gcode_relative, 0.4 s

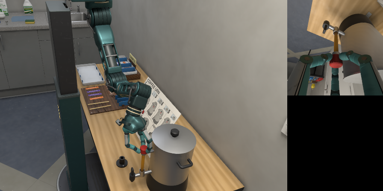R 102 -562 1017, 21 -39 -90, 98 3 22, 25, tips 0 -16 150, 17 10 148, -23 14 152. Base. Camera -226 -1228 1734, 36 77 -52, 92 -39 6

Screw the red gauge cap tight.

G91 G1 X0.4 Y0.0 Z-0.4 A0.2 B-0.1 C-5.1 S10.5
M100 (thumb) 0.0 -1.7 1.9
M100 (index) 0.2 1.6 0.6
M100 (middle) 1.0 -0.4 -2.4
